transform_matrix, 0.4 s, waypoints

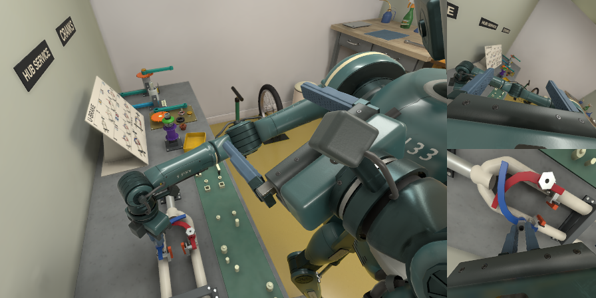R 597 -56 920, 1 -1 -100, -79 61 -1, 15. L 338 69 1357, 38 -92 -7, -85 -37 38, 110. Base. Camera 404 309 1518, -1 -77 -63, -100 6 -5
right matrix: -0.608 -0.794 0.005 0.597 -0.794 0.608 -0.010 -0.056 0.005 -0.010 -1.000 0.920; gripper: 0.015
left matrix: 0.380 -0.845 0.376 0.338 0.085 -0.373 -0.924 0.069 0.921 0.383 -0.070 1.357; gripper: 0.110
base: 0.000 0.000 0.000

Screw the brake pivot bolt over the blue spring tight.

right matrix: 0.130 -0.991 0.007 0.595 -0.991 -0.130 -0.011 -0.057 0.012 -0.006 -1.000 0.921
